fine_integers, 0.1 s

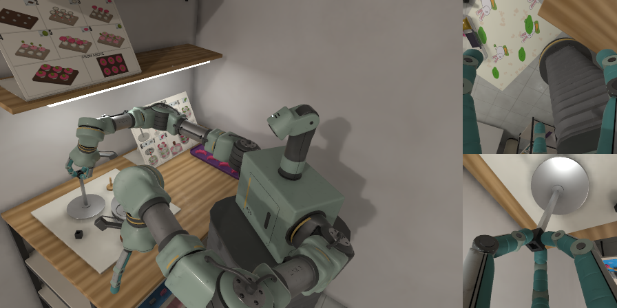R 570 -472 1012, 24 -32 -92, 58 81 -13, 15, tips 0 -18 146, 8 6 147, -15 10 150. L 450 50 1106, 0 0 -100, 0 -100 0, 142, tips 0 82 147, 71 -41 147, -71 -41 147. Base. Camera 522 495 1721, -43 -72 -55, -89 43 13
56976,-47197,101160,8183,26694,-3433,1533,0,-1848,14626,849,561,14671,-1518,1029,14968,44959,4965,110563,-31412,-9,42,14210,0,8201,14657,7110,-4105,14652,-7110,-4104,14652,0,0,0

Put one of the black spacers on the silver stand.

56970,-47153,97173,8166,26701,-3421,59,0,-1640,14550,807,524,14650,-1241,727,14841,44967,4927,110545,-31409,-7,47,14210,0,8202,14656,7110,-4105,14652,-7110,-4104,14653,0,0,0
